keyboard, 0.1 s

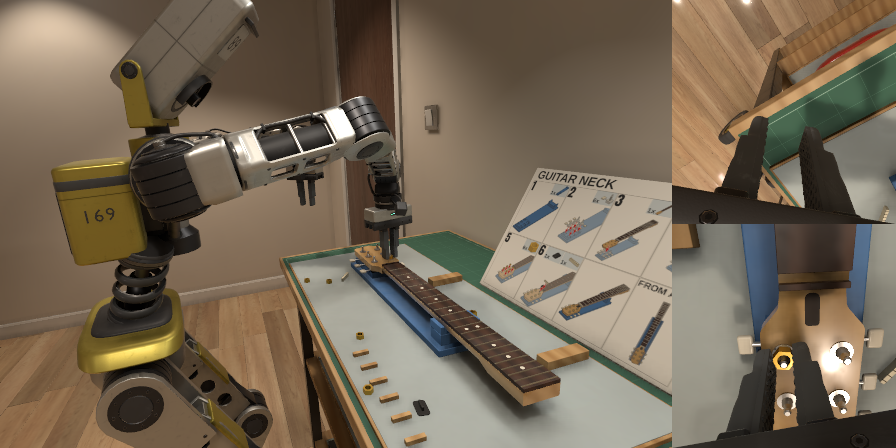R 111 328 915, 0 100 0, -90 0 -44, 14. L -109 238 1205, 0 100 1, 88 0 -48, 25. Base. Camera 402, -2 26 97, 100 8 0

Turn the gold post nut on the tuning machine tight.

R> z11
